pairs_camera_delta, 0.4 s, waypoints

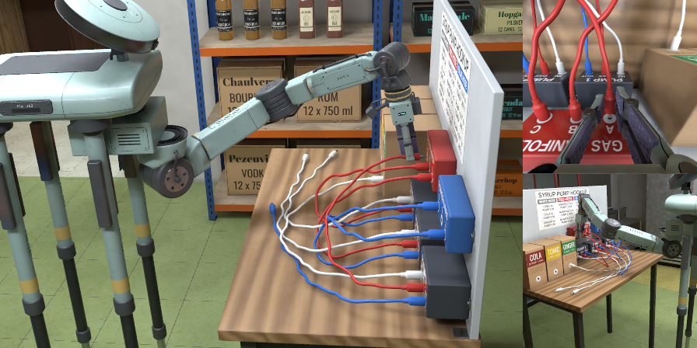R 373 -56 1677, 26 88 39, 13 -43 89, 18. Base. Camera 889, -5 -90 -42

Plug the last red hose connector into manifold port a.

position x=+7 y=+1 z=-1 rotation rx=+0.0 ry=+0.1 rz=+0.0 grip=-18 | base forward=+0 left=+0 turn_left=+0.0
